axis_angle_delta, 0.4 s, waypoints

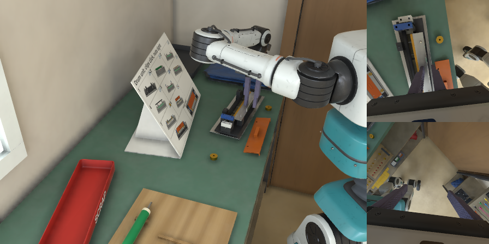R 290 -331 321, 0 0 -100, 0 -100 0, 128. L 473 170 64, 0 1 -100, -66 -75 0, 22. Base. Camera -620 752 782, 80 -24 -55, -28 -96 1

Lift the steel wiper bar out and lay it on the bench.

left position: 0.0 0.0 0.0; gripper: 0.0
base: 0.0 0.0 0.0
